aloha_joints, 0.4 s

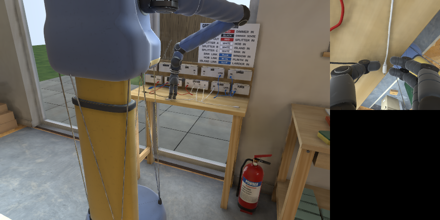R joints 85 36 -126 125 -54 -20 -35, 479 -133 867, -6 10 -99, -90 -44 1, 20, tips 0 -22 158, 15 21 160, -15 20 160. Torso joints 886. Camera -963 -661 1377, 86 34 -37, 38 -93 1
[1.488, 0.624, -2.193, 2.175, -0.934, -0.354, -0.612, 0.13, 0.000, -0.022, 0.158, 0.015, 0.021, 0.160, -0.015, 0.020, 0.160, 0.886]

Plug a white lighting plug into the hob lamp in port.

[1.478, 0.607, -2.204, 2.166, -0.920, -0.365, -0.608, 0.14, 0.000, -0.022, 0.158, 0.015, 0.021, 0.160, -0.015, 0.021, 0.160, 0.887]
